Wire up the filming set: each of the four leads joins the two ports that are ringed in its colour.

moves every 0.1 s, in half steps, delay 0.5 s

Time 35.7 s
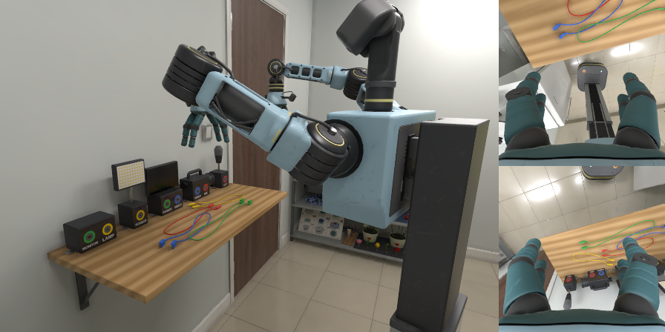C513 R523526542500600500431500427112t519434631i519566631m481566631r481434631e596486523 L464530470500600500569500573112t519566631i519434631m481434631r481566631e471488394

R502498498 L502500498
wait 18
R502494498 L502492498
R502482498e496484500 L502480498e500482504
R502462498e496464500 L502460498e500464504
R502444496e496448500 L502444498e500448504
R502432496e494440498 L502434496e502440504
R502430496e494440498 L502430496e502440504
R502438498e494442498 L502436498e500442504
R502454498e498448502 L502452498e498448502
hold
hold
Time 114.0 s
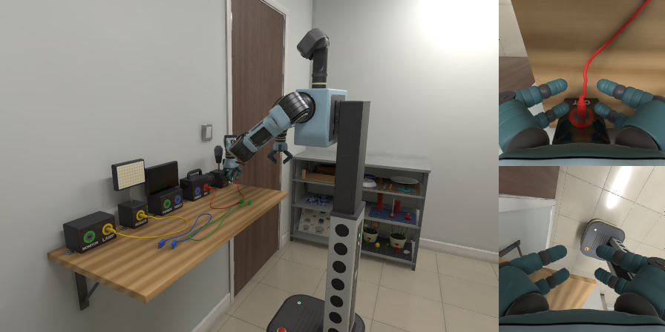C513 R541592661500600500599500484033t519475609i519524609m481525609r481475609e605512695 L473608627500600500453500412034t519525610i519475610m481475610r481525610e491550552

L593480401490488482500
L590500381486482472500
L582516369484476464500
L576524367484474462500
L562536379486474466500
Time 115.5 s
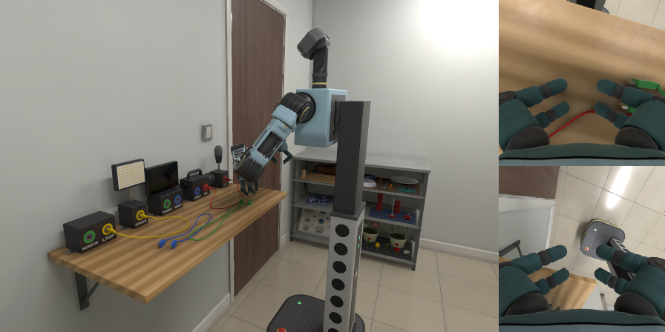C513 R540592661500600500599500484033t519475609i519524609m481525609r481475609e605512695 L500615588530595493476500403034t519525609i519475610m481475610r481525610e497563516

L434500497500490502500
L434498489500488502500
L440492483500488506500
L456474481502490514500e494494482
L476456482504492522500e498494468
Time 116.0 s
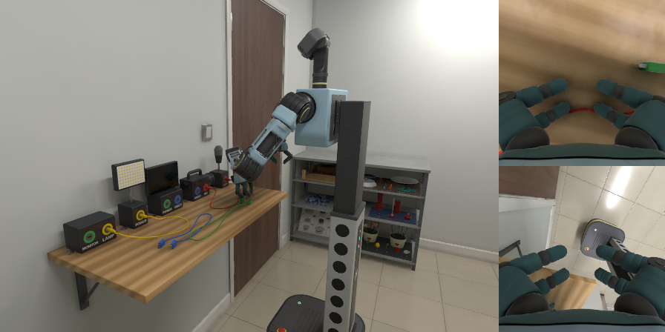C513 R541592661500600500599500484033t519475609i519524609m481525609r481475609e605512695 L492617590530595493477500403034t519525609i519475610m481476609r481525609e495562520

L494450484506496526500
L502452486506498526500
L504466490
hold
L502492496500500504500
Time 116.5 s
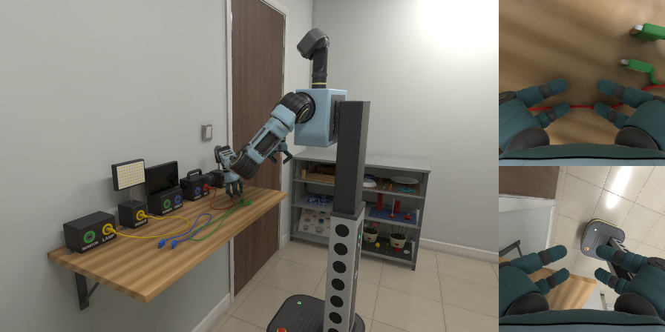C513 R540592661500600500599500484033t519475609i519524609m481525609r481475609e605512695 L481614588525597496485500401034t519525609i519475610m481475610r481525610e493560517

hold
hold
hold
R488500474 L488492476500500502500
R471502446e430500503 L475482450500500504500
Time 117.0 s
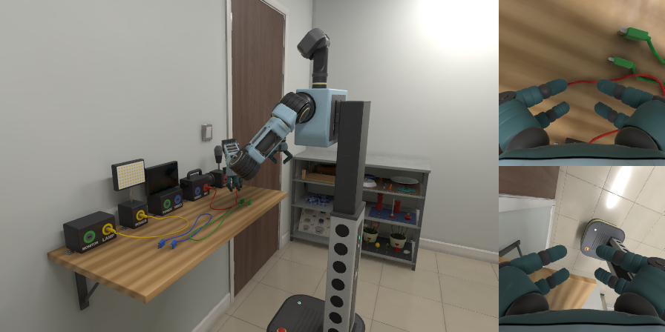C513 R540592661500600500599500484033t519475609i519524609m481525609r481475609e605512695 L481608586514599498486500401034t519525609i519475610m481475610r481525610e493559513

R447502407 L453470411500500506500
R428504375 L438460379502500508500
R418504353 L428454359502500510500
R414506341 L424450349502500512500
R412504339e321530424 L424448347500500512500
R412504339e331528406 L426448353500500512500
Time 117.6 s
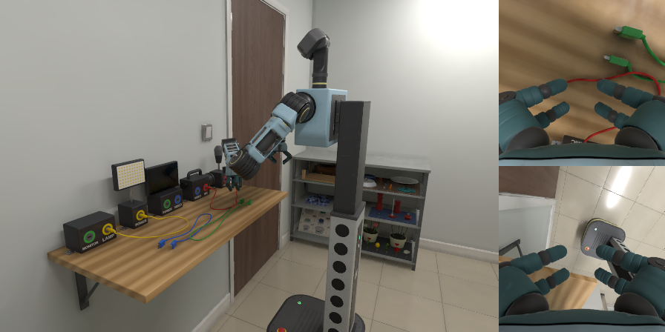C513 R538592657500600500599500484033t519475609i519524609m481525609r481475609e597513696 L479606582512599498485500401034t519525609i519475610m481475610r481525610e493557508

R412504339 L436452373500500512500
R414506341 L449462399
R420504351 L469474436
R428504365500500502500
R441502391 L496492488498502502500
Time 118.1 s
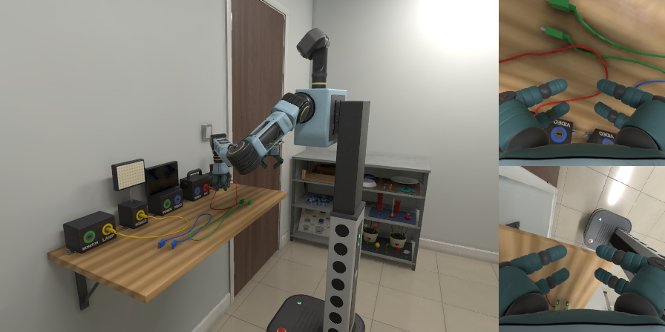C513 R521593630501600501599499484033t519475609i519524609m481525609r481475609e562518686 L464597555505600500486501401034t519525609i519475610m481475610r481525610e494541483

R455502417
R473500450
hold
hold
hold
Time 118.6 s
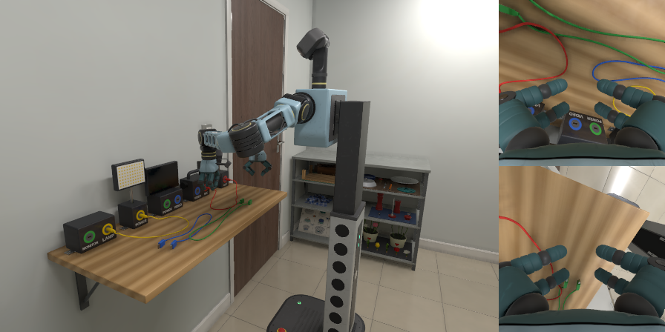C513 R505595600501600501599499484033t519475609i519524609m481525609r481475609e540523663 L456592539501600500486500401034t519525609i519475610m481475610r481525610e496529474

hold
hold
hold
hold
R504500504
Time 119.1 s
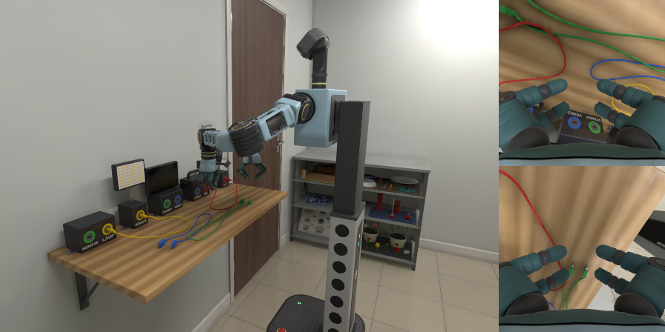C513 R500595592501600501599500484033t519475609i519524609m481525609r481475609e536524657 L456591539500600499485500401034t519525609i519475610m481475610r481525610e496529474

hold
hold
hold
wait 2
B500503500
B500509500
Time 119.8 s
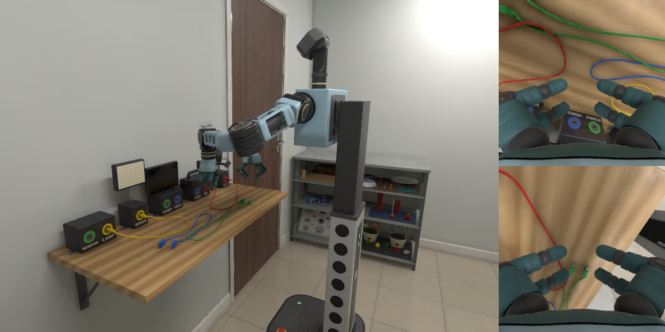C513 R500595592500600501599500484033t519475609i519524609m481525609r481475609e537524657 L456591539500600499485500401034t519525609i519475610m481475610r481525610e496529474

B500515500
B500521500
B500527500
B500532500
B500537499
B500542499
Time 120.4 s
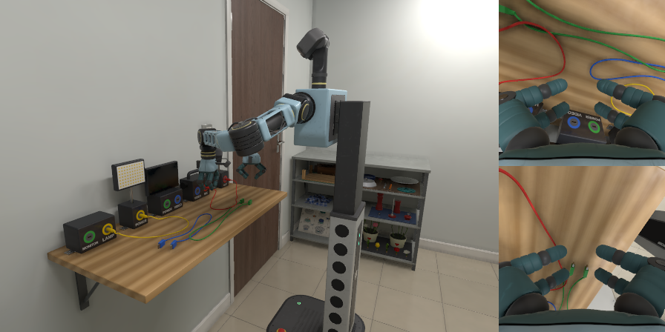C513 R499595591500600500599500484033t519475609i519524609m481525609r481475609e535524654 L455591537500600499485499401034t519525609i519475610m481475610r481525610e494529471

B500547500
B500550500
B500553500
B500557499
B500559499
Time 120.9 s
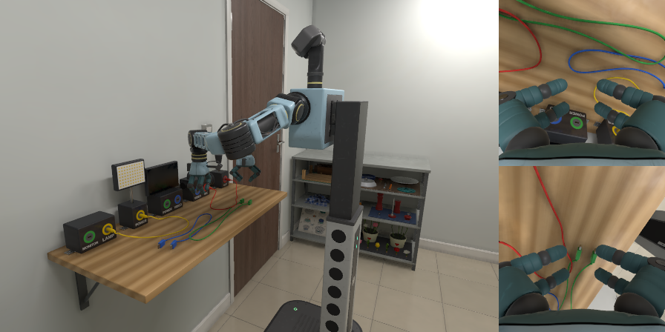C513 R490595576500600500599500484033t519475609i519524609m481525609r481475609e526524639 L446591523500600499485499401034t519525609i519475610m481475610r481525610e485529456

B500561499
B500562500
B500562500
B500562500
B500562499
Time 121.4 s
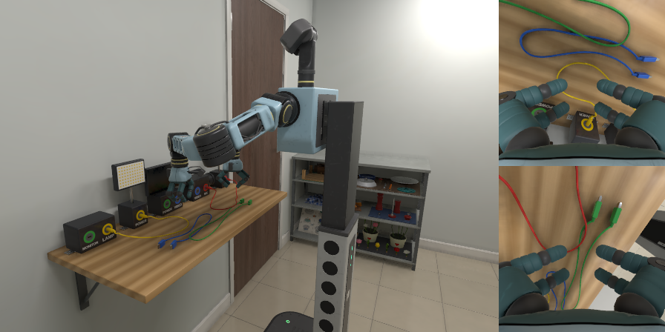C513 R476595551500600501599500484033t519475609i519524609m481525609r481475609e512524613 L432591498500600499484499401034t519525609i519475610m481475610r481525610e470529430

B500560499
B500558500
B500556500
B500553499
B500549499
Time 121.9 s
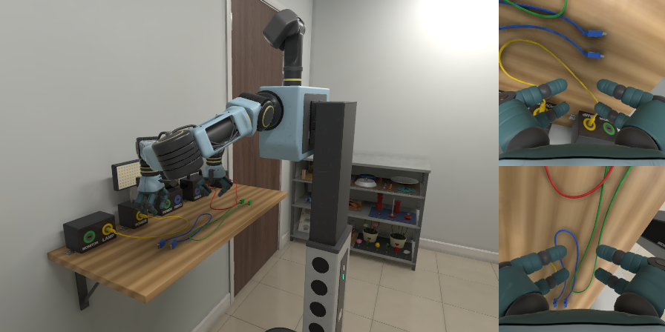C513 R459595522500600501599500484033t519475609i519524609m481525609r481475609e495524584 L415592469500600499484500401034t519525609i519475610m481475610r481525610e453529401

B500545500
B500541500
B500536500
B500530500
B500524500
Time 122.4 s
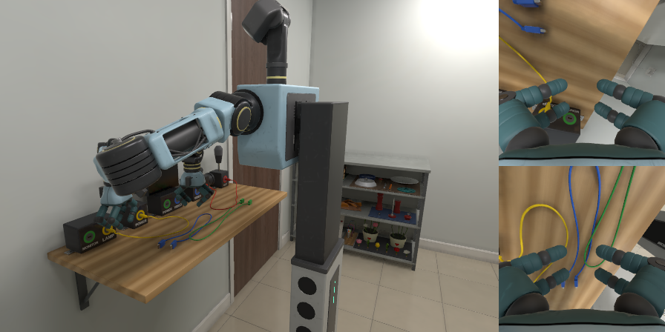C513 R444595496500600501599500483033t519475609i519524609m481525609r481475609e480524559 L400592443500600500484500401034t519525609i519475610m481475610r481525610e438529376

B500519499
B500513499
B500507500
hold
hold
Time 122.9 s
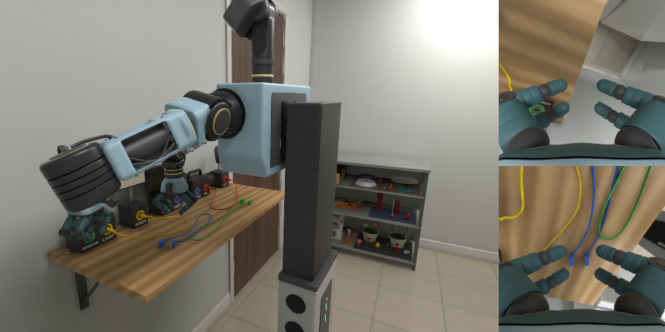C513 R434595479500600501599500483033t519475609i519524609m481525609r481475609e471524543 L390592425500600500484500401034t519525609i519475610m481475610r481525610e429530360

hold
hold
hold
R504510496
R508522494
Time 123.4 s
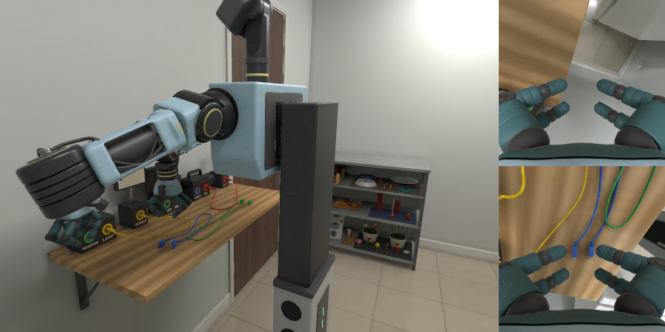C513 R432595475500600501599500483033t519475609i519524609m481525609r481475609e470524540 L388591422500600500484500401034t519525609i519475610m481475610r481525610e427530357

R514542490500498500500
R518556486
R518556484
R514546486498498502500
R512530490
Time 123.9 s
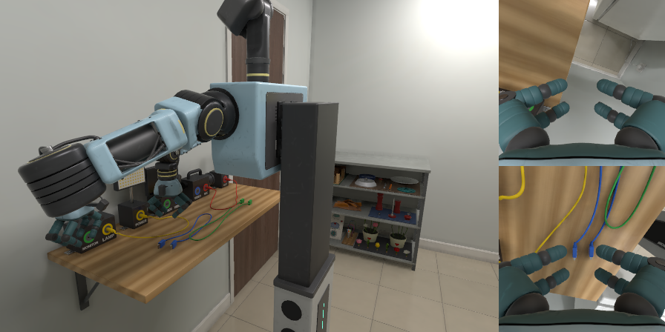C513 R432596475500600501599500483033t519475609i519524609m481525609r481475609e469524539 L388592422500600500484500401034t519525609i519475610m481475610r481525610e427529357

hold
hold
hold
hold
R504504502502500500500t500505500i500495500m500495500r500505500
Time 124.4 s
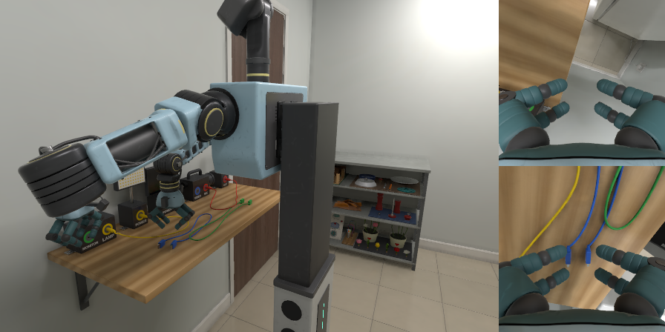C513 R434605472500600500599500484033t519475609i519524609m481525609r481475609e470529537 L388592422500600500484500401034t519525609i519475610m481475610r481525610e427529357

R506508502506502500500
R508514502510502498500i500495500
R510518502514504498500t500505500i500495500m500495500r500505500
R512522502516504498500t500502498i500497498m500497498r500503498
R512526502516504498500t500509495i500487492m500487492r500513492
